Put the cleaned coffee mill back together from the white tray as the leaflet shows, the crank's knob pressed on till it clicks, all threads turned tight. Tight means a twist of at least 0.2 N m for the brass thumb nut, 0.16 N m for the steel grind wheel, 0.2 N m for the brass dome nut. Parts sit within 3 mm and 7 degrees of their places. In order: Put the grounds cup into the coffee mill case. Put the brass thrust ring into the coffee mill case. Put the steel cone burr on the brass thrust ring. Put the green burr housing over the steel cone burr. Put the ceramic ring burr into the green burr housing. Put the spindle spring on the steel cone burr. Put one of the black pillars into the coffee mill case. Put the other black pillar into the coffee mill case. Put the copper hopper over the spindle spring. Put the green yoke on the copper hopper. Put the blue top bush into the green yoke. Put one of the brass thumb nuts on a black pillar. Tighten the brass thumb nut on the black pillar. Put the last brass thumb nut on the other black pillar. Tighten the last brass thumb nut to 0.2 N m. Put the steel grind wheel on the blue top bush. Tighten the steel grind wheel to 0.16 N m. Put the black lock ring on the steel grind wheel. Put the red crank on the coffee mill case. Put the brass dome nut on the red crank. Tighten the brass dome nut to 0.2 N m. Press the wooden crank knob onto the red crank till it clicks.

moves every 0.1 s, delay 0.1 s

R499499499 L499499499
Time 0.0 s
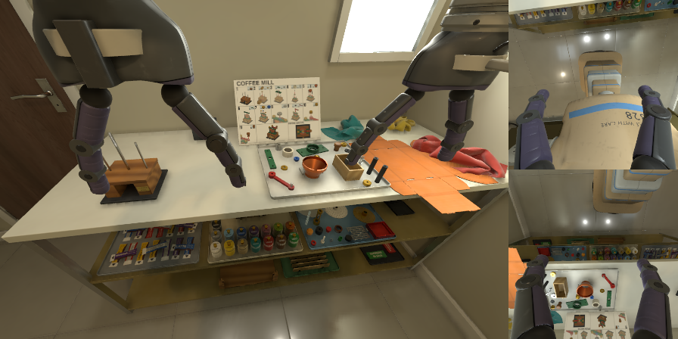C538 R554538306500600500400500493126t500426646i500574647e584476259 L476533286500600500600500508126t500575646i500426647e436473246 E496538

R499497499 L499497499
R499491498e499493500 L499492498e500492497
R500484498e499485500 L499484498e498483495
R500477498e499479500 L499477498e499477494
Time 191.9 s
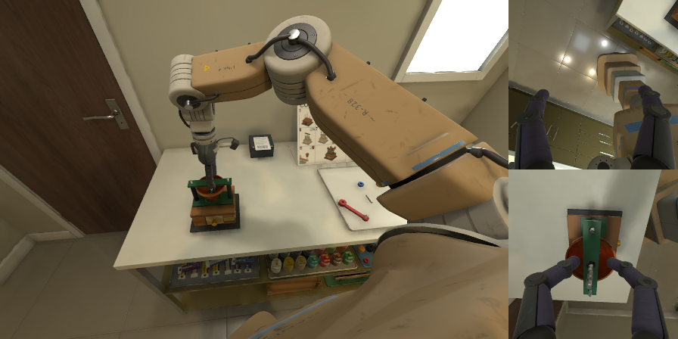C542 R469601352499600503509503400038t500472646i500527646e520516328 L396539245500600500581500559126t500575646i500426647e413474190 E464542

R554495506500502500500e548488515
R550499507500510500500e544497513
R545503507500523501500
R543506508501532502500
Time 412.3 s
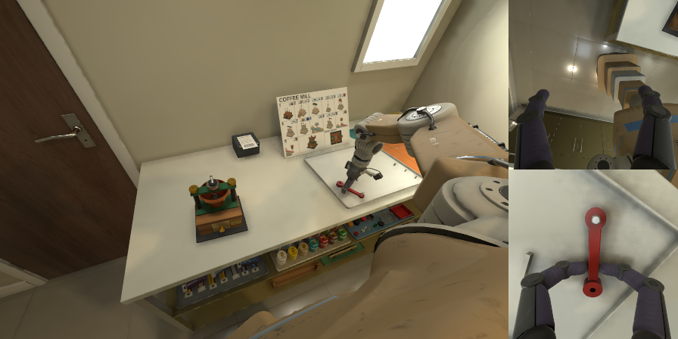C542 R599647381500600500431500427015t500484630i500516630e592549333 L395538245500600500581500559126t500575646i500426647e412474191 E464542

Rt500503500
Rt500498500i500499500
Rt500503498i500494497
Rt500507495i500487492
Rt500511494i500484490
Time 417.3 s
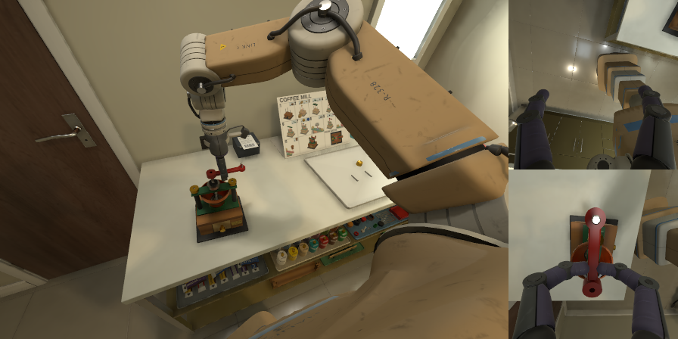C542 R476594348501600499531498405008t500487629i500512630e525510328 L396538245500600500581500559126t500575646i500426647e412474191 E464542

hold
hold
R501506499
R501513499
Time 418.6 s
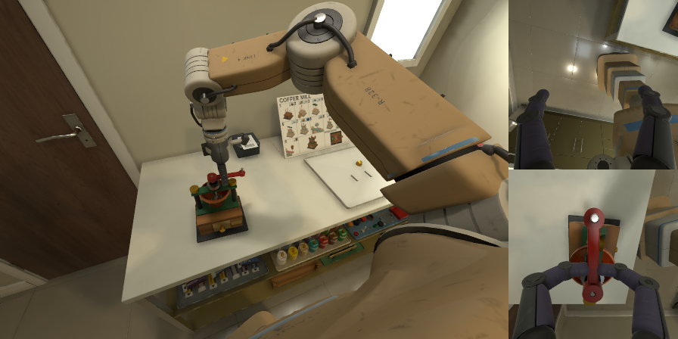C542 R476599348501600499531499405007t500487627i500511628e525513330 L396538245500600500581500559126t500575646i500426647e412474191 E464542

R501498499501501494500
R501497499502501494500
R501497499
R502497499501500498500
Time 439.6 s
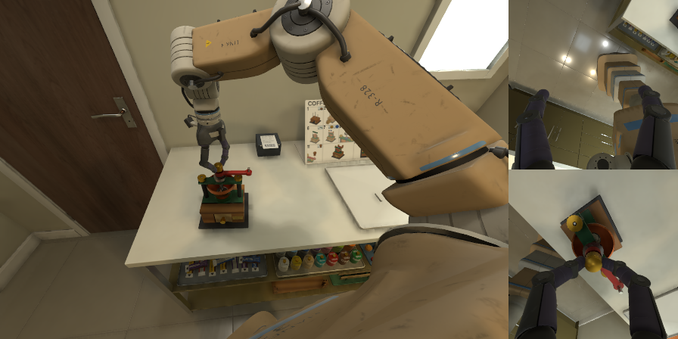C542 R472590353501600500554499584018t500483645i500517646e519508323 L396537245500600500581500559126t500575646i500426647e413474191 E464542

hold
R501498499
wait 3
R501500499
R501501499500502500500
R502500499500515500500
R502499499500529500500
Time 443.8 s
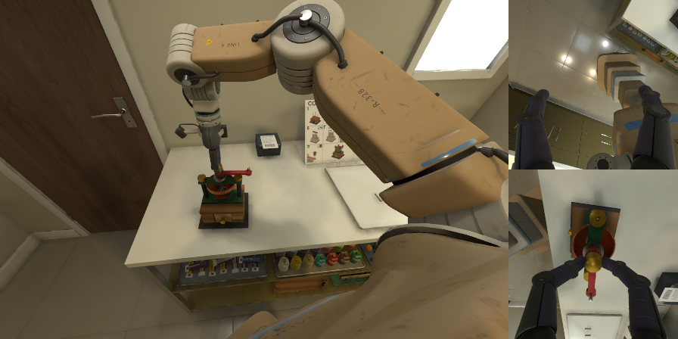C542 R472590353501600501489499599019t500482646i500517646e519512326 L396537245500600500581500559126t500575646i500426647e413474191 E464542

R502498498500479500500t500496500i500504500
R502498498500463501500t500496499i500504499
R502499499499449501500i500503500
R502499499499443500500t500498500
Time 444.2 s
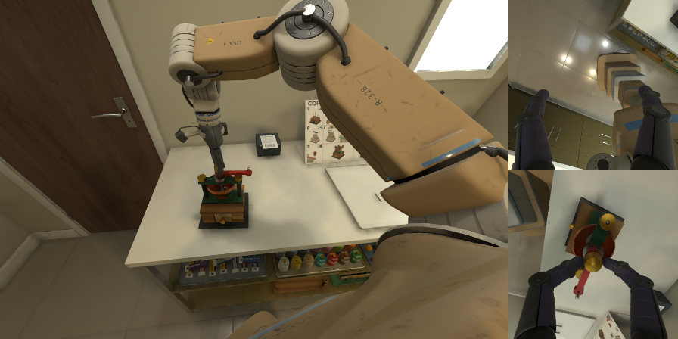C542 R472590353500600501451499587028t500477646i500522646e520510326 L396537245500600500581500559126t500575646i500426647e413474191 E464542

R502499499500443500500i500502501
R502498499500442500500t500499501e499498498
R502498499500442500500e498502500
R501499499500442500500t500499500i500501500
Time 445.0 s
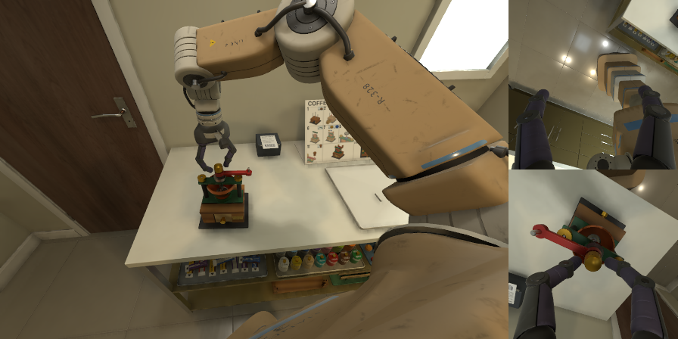C542 R473590353500600500417500444033t500475646i500524647e521508324 L396537245500600500581500559126t500575646i500426647e413474191 E464542

R501499499500442500500e497504500
R501498499500442500500e496504500
R502499499500443500500
R501499499500442500500e497502499
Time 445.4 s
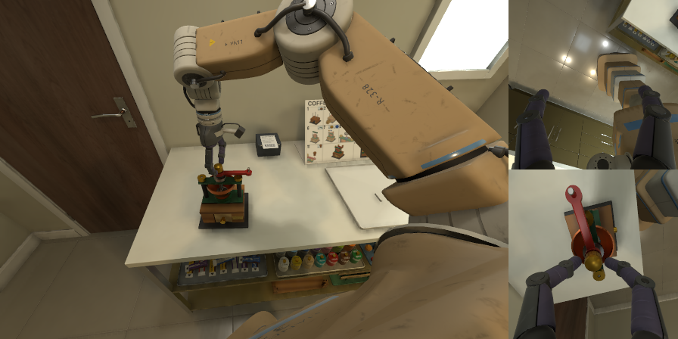C542 R472590353500600500487500401033t500475646i500524647e520508325 L396537245500600500581500559126t500575646i500426647e413474191 E464542

R502499498500442500500e496505500
R501499499500441500500
R501499499500442500500e497501498
R502498499500441500500e497503500
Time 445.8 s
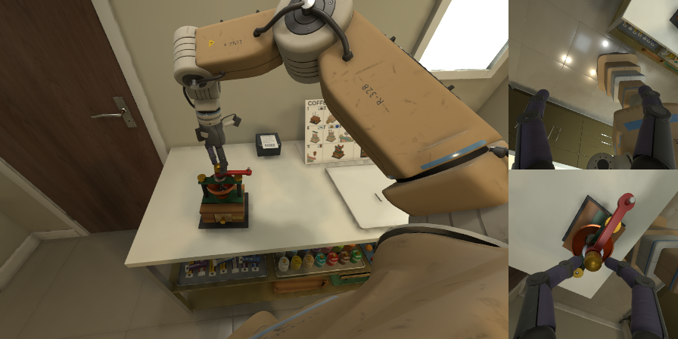C542 R472590353500600500564499423033t500475646i500524647e520508324 L396537245500600500581500559126t500575646i500426647e413474191 E464542

R502499499500441500500
R501499499500442500500e498502499
R501499499500442501500e498504501
R501499499500442501500e498503501
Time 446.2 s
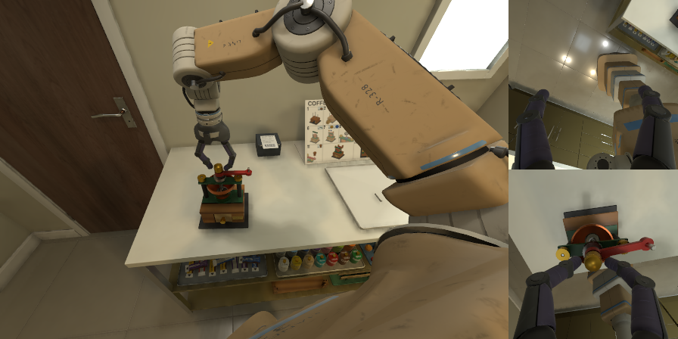C542 R472590353501600500600499496033t500475646i500524647e520508324 L396537245500600500581500559126t500575646i500426647e413474191 E464542

R502499499500442500500e498502500
R502499499500442500500
R501499499500441500500e498501499
R501498499500442500500
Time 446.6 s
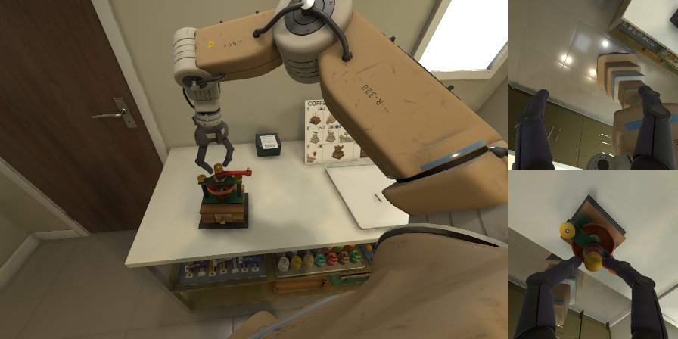C542 R472590353500600500570500571033t500475646i500524647e520508324 L396538245500600500581500559126t500575646i500426647e413474191 E464542

R502499499500445500500
R502499499500465500500
hold
hold
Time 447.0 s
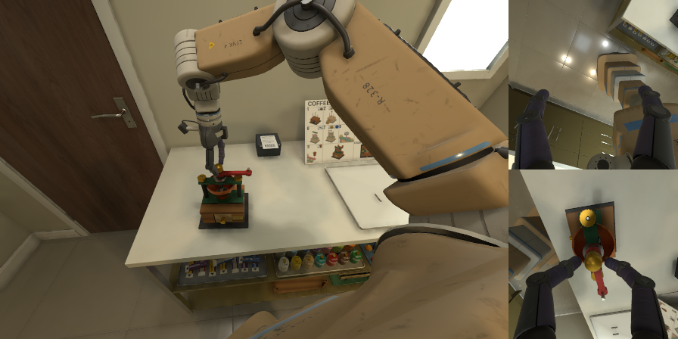C542 R472590353501600500515500599033t500475646i500524647e520506323 L396538245500600500581500559126t500575646i500426647e413474191 E464542

hold
Rt500504500i500495500
hold
Rt500504500i500495500
Rt500504500i500495500
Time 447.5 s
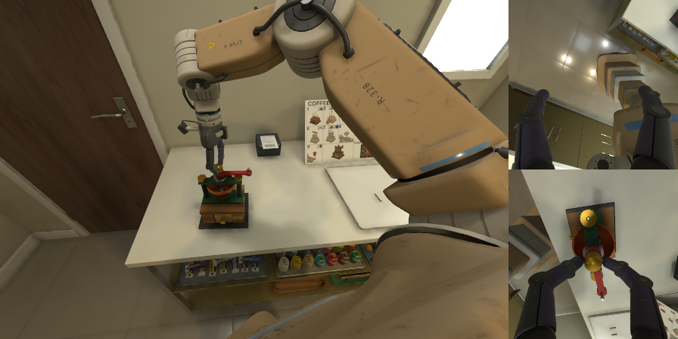C542 R472590353501600500515500599026t500478646i500521647e520506323 L396538245500600500581500559126t500575646i500426647e413474191 E464542

Rt500504500i500495500
Rt500502500i500499500
Rt500506498i500489496
Rt500513495i500479491
Rt500519492i500471486
Rt500518492
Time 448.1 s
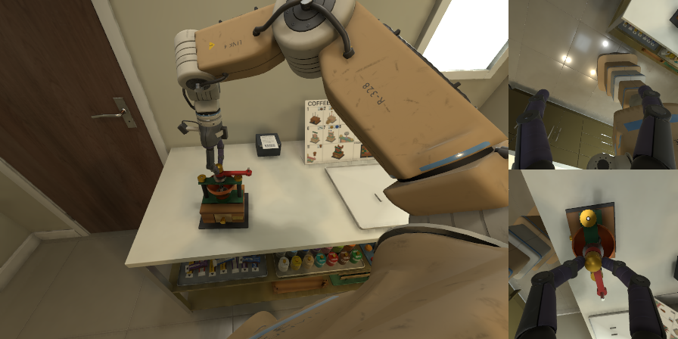C542 R472590353501600500515500599019t500481646i500517646e520506323 L396538245500600500581500559126t500575646i500426647e413474191 E464542

R501498498500508501500t500519492i500472487
R501498498500523501500
R501498498500539500500
R501498499500551500500
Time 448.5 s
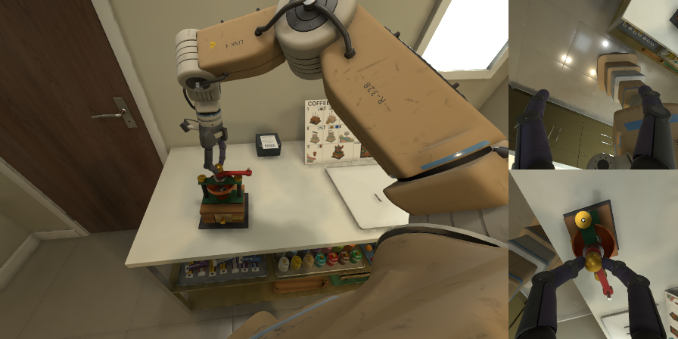C542 R472591353500600500536500593018t500482645i500517646e520506323 L396537245500600500581500559126t500575646i500426647e413474190 E464542

R501498499500558500500
R501498499500561500500
R501498498500560500500e495508501
R501498498500561500500e496504499
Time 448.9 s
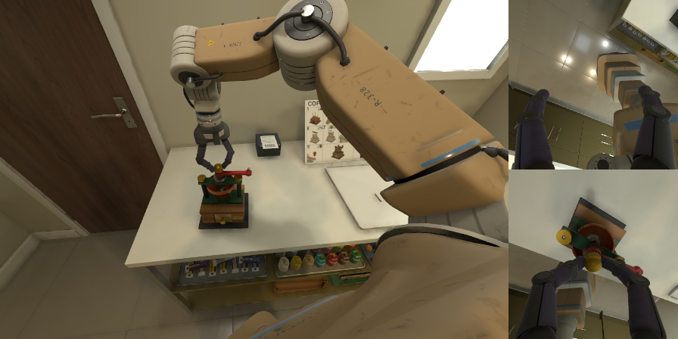C542 R472591353500600500593500537018t500482645i500517646e520510326 L396537245500600500581500559126t500575646i500426647e413474191 E464542

R501498499500561500500e496502498
R501498499500561500500e496501498
R501498499500562500500e497501499
R501498499500561500500e497501499
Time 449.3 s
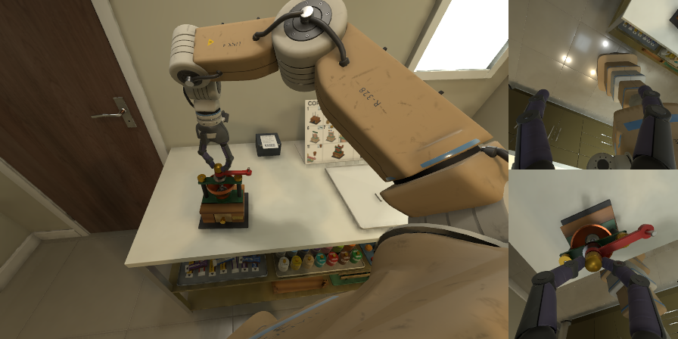C542 R472590353500600500588500452018t500482645i500517646e520511326 L396537245500600500581500559126t500575646i500426647e413474191 E464542

R501498499500562500500e497502499
R501498499500561500500e498502499
R501498499500561500500e498502499
R501498499501562500500e498501499
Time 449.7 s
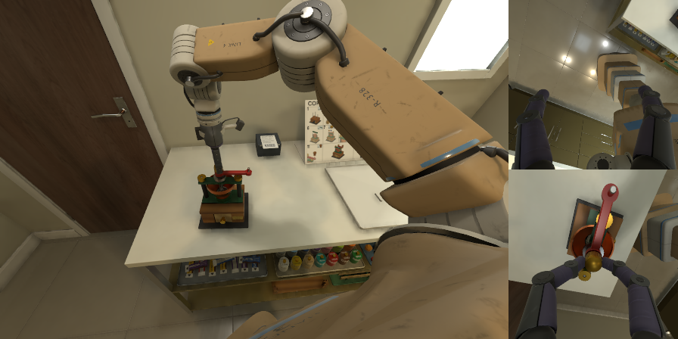C542 R472590353500600499519499402018t500482645i500517646e520511326 L396537245500600500581500559126t500575646i500426647e413474191 E464542

R501498499501562500500e498500499
R501498499500560500500
R501498499500560500500e497502499
R501498499500561500500e498499498
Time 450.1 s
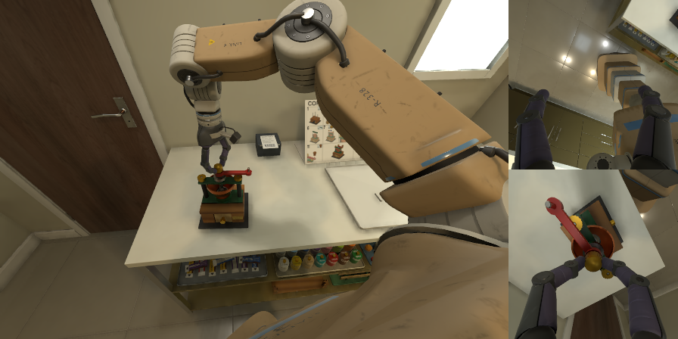C542 R472590353500600500436500423018t500482645i500517646e520511326 L396537245500600500581500559126t500575646i500426647e413474191 E464542

R501498499500561500500e498499498
R501498499500562500500e497501499
R501498499500562500500e497502499
R501498499500562500500e497502499
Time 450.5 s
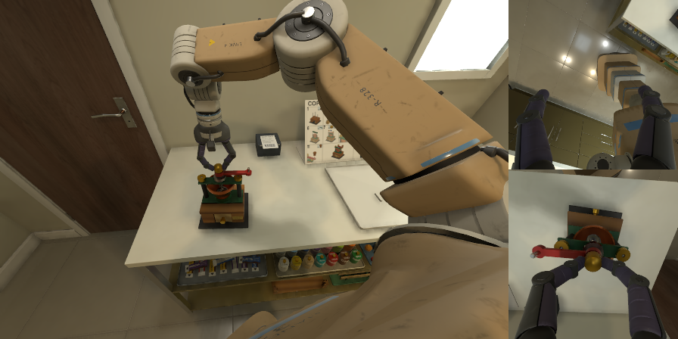C542 R472591353500600500400500500018t500482646i500517646e520511326 L396537245500600500581500559126t500575646i500426647e413474191 E464542

R501498499500561500500e497502499
R501498499500560500500e496500498
R501498498500560500500
R501498498501562500500e497506501
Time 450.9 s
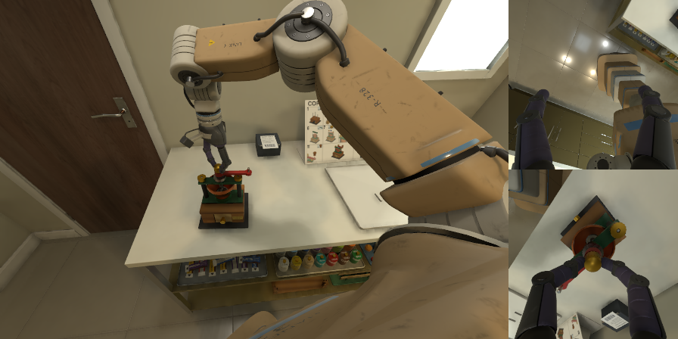C542 R472591353500600500435500576018t500482646i500516646e520511326 L396537245500600500581500559126t500575646i500426647e413474191 E464542

R501498499500549500500
R501498499500524500500
R501498498500507500500
hold
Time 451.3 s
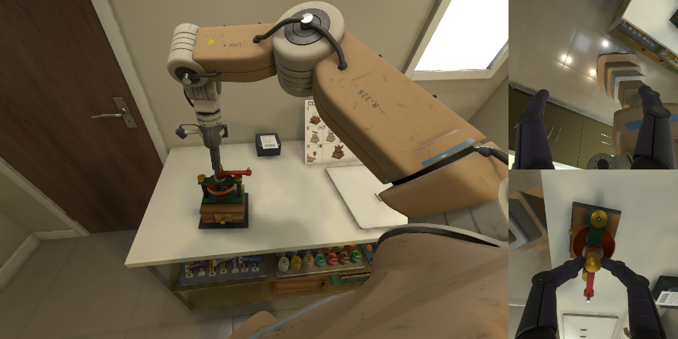C542 R472591353500600500485500599018t500482646i500517646e519513327 L396537245500600500581500559126t500575646i500426647e413474191 E464542

hold
R501498499500499500500t500510496i500485494
R501498499500497500500t500499500i500499500
R501498498500489500500t500498500i500502500
R501498498500478500500t500497500i500504500e499494496
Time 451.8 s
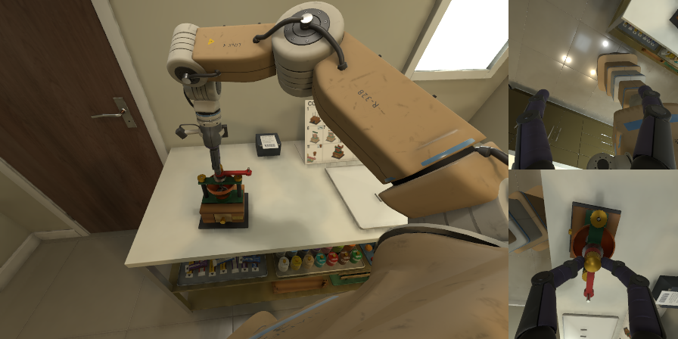C542 R472591354500600500484500599020t500481646i500517646e519513327 L396537245500600500581500559126t500575646i500426647e413474191 E464542

R501498498500462500500t500495500i500507500
R502499499500450500500t500494500
R502499499500443500500t500497500
R503499499500441500500
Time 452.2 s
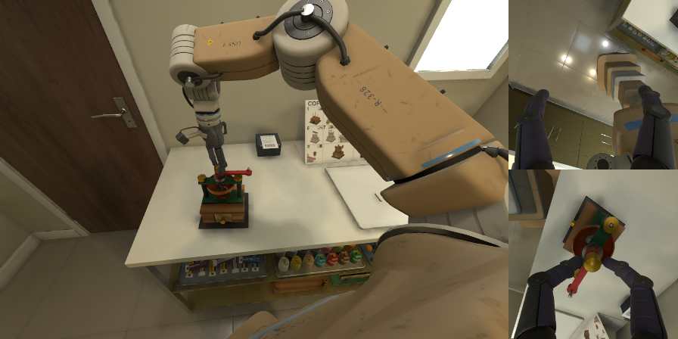C542 R472590353500600500439500580031t500475646i500523647e520510325 L396537245500600500581500559126t500575646i500426647e413474191 E464542

R502499499500441500500t500501500e499499498
R502499499500442500500
R502499499500443500500e497503500
R501498499500442500500e497504501
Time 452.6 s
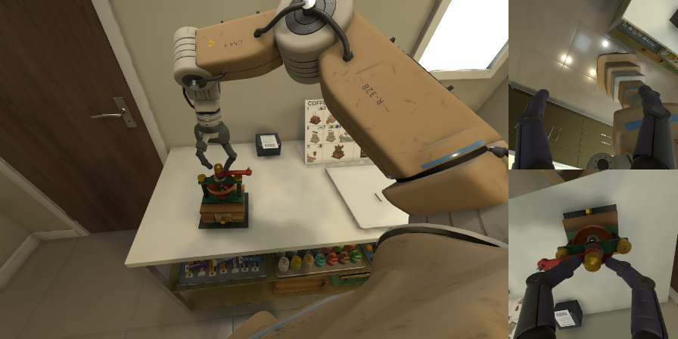C542 R472590353500600500400500507034t500475646i500525647e520507324 L396537245500600500581500559126t500575646i500426647e413474191 E464542

R501499499500442500500
R501499499500442500500e497502499
R502499499500442500500
R502499499500442500500e497503500
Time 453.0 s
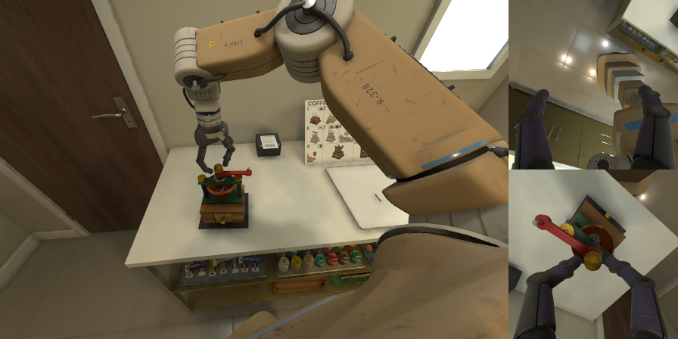C542 R472590353500600500428500431033t500475646i500525647e520508324 L396537245500600500581500559126t500575646i500426647e413474191 E464542

R502499499500441500500e496504500
R501499499500441500500e496505500
R501499499500441500500e496503499
R501499498500442500500e497502499
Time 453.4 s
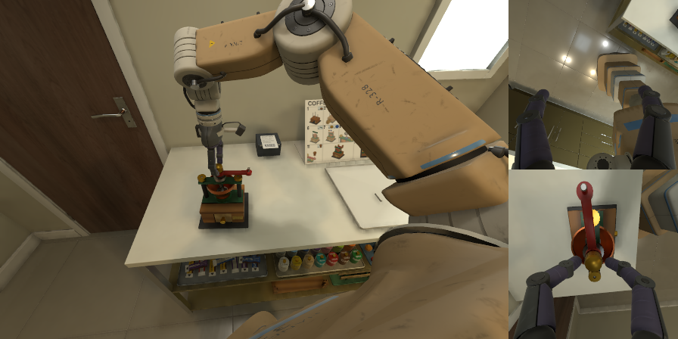C542 R472590353500600500504500400033t500475646i500525647e520508324 L396537245500600500581500559126t500575646i500426647e413474191 E464542

R502499498500441500500e497502500
R502499499500442500500e498503500
R501499499500441500500
R501499499500441500500e497503499
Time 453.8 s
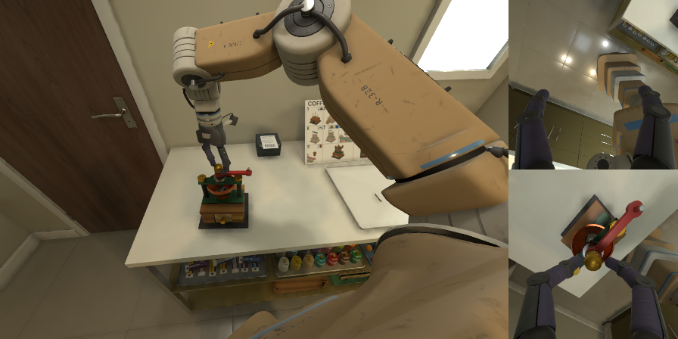C542 R472590353500600500577500436033t500475646i500525647e520509325 L396537245500600500581500559126t500575646i500426647e413474191 E464542

R501498499500441500500
R502499499500442500500e498502500
R502499499500441500500e499502500
R502499499500442501500e499503501
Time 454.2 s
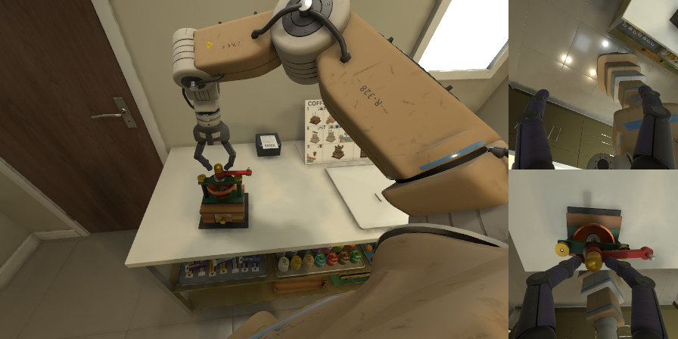C542 R472591353501600500599499515033t500475646i500525647e519508324 L396537245500600500581500559126t500575646i500426647e413474191 E464542

R501499499500441500500e498502499
R501498499500442500500
R501498499500442500500
R502499499500446500500
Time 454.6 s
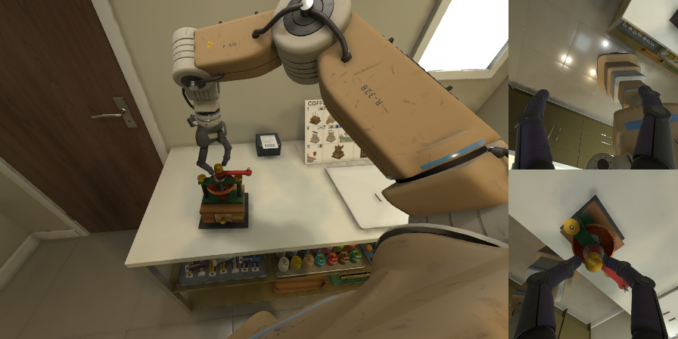C542 R472590353501600500555500583033t500475646i500525647e520508324 L396537245500600500581500559126t500575646i500426647e413474191 E464542

R502499499500465500500
R502499499500487501500
hold
hold
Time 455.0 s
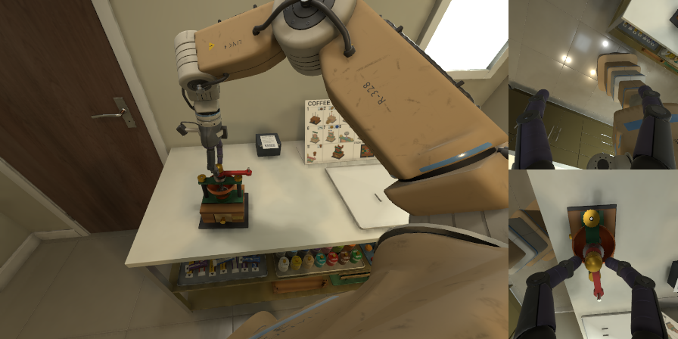C542 R472590353500600501506499600033t500475646i500525647e520505322 L396537245500600500581500559126t500575646i500426647e413474191 E464542

Rt500505500i500494500
hold
Rt500505500i500494500
Rt500505500i500494500
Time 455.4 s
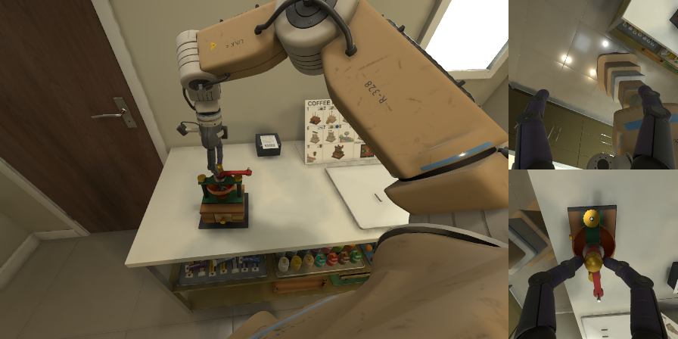C542 R472590353500600500506500600026t500478646i500521647e520505322 L396537245500600500581500559126t500575646i500426647e413474191 E464542

Rt500505500i500499500
Rt500504498i500492497
Rt500511495i500481492
Rt500517492i500471487
R501498499500502500500t500519492i500471486
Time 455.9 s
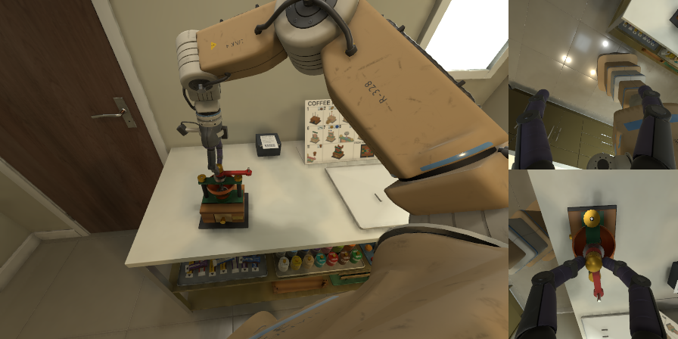C542 R472591353500600500506500600021t500481646i500519647e520505323 L396537245500600500581500559126t500575646i500426647e413474191 E464542

R501498499500515500500
R501498499500529500500t500519492
R501498499500544500500
R501498499500553500500
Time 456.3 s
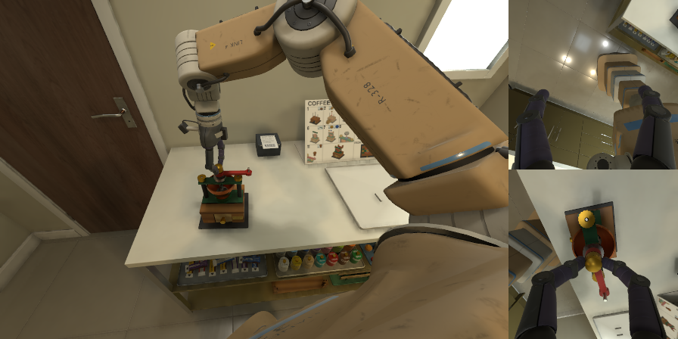C542 R472591353500600500526500596019t500482646i500518646e520506323 L396537245500600500581500559126t500575646i500426647e413474191 E464542

R501498499500556500500
R501498499500558500500
R501498499500557500500
R501498499500558500500e496507501
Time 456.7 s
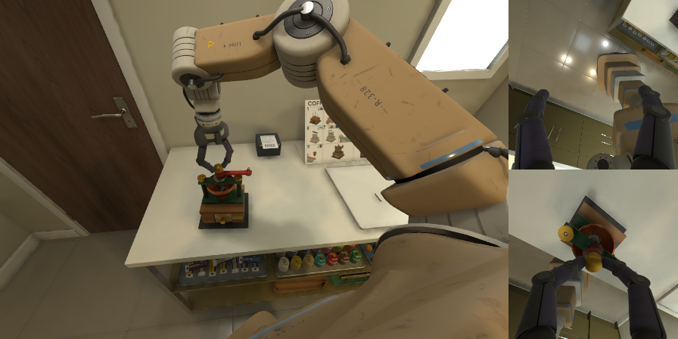C542 R472591353500600500587500549019t500482646i500518646e520510325 L396537245500600500581500559126t500575646i500426647e413474191 E464542

R501498499500558500500e497502499
R501498498500558500500e497500498
R501498498500558500500
R501498499500559500500e497502499
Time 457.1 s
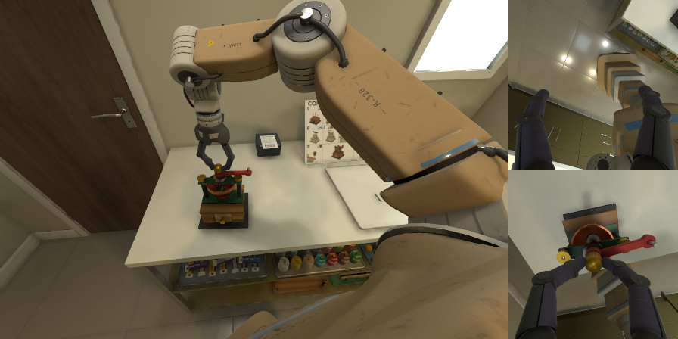C542 R472591353500600500595500469019t500482645i500518646e520511326 L396537245500600500581500559126t500575646i500426647e413474191 E464542

R501498499500558500500e497500498
R501498498500558500500e496499498
R501498498500557500500e497501499
R501498499500558500500e497501499
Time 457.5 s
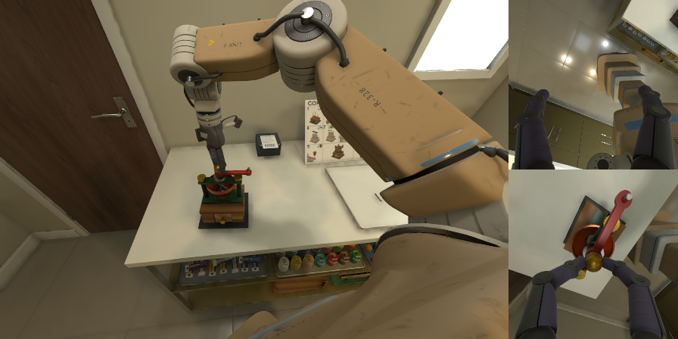C542 R472591353500600499540500408019t500482646i500518646e520511326 L396537245500600500581500559126t500575646i500426647e413474191 E464542

R501498499500558500500e498501499
R501498499500559500500e497501499
R501498499500558500500e497502499
R500498499500558500500e497502499
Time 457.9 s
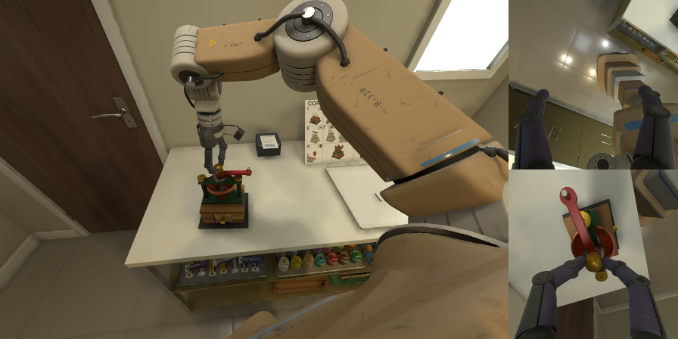C542 R472591353500600500459499409019t500482646i500518646e520511326 L396537245500600500581500559126t500575646i500426647e413474191 E464542

R500498499500558500500e497501498
R500498499500559500500e497500498
R501498499500558500500
R501498499500558500500e498502500
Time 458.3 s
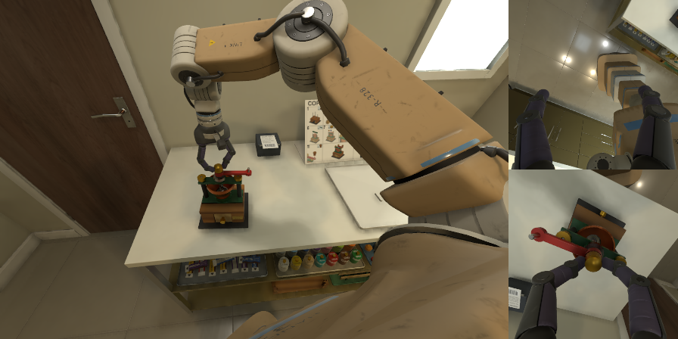C542 R472591353500600500405500468019t500482646i500518646e520511326 L396537245500600500581500559126t500575646i500426647e413474191 E464542

R501498499500558500500e497500498
R501498499501559500500e495498497
R501498499501559500500e497500498
R501498499500558500500
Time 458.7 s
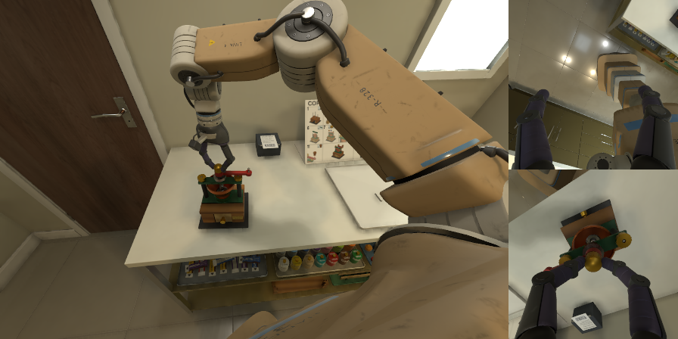C542 R472591353500600500413500549019t500482646i500517646e520511326 L396537245500600500581500559126t500575646i500426647e413474191 E464542

R501498499500558500500e496507501
R501498499500554500500
R501498499500536500500e497502499
hold
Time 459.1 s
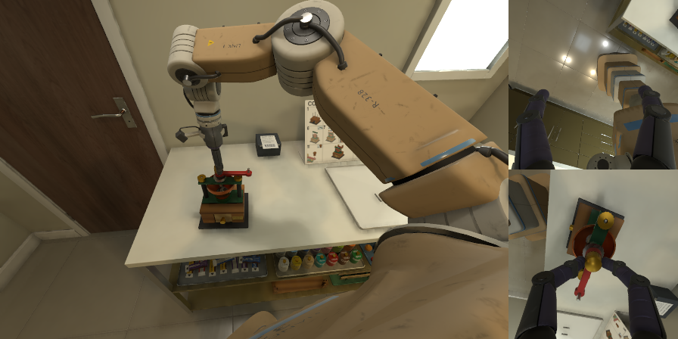C542 R472591353500600500476500597019t500482646i500517646e519513327 L396537245500600500581500559126t500575646i500426647e413474191 E464542

hold
hold
Rt500516493i500476490
R501498499501497500500t500507498i500490497
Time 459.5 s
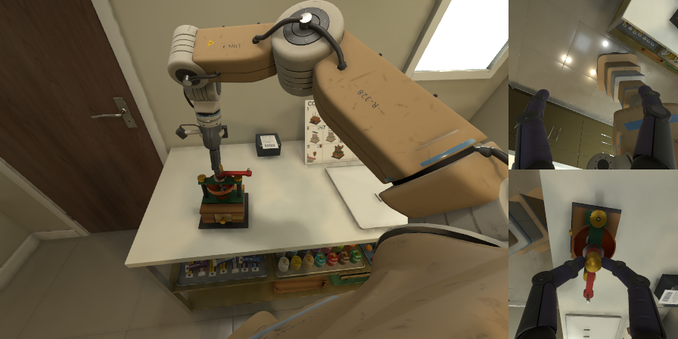C542 R472591353500600500488500599019t500482646i500517646e519513326 L396537245500600500581500559126t500575646i500426647e413474191 E464542

R501498499501489500500t500499500i500501500
R501498499500478500500t500497500i500503500
R502499499499462500500t500496500i500505500
R502499499500449500500t500495500i500506500
